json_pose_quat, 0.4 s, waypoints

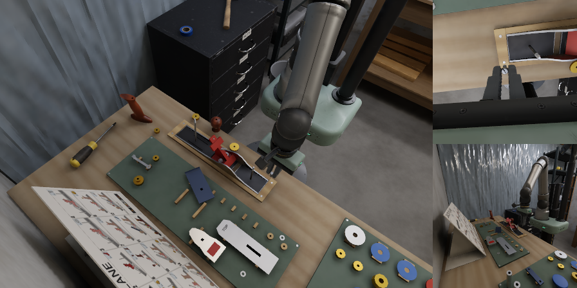R 420 126 932, 0 -2 -100, -4 -100 2, 10. Base. Camera 846 237 1639, -46 -34 -82, -62 78 3
{"arm": {"position": [0.420, 0.126, 0.932], "rotation": [0.008, 1.000, -0.020, 0.002], "gripper": 0.010}, "base": [0.000, 0.000, 0.000]}

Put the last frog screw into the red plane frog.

{"arm": {"position": [0.409, -0.025, 0.954], "rotation": [0.022, 0.999, -0.037, -0.001], "gripper": 0.008}}
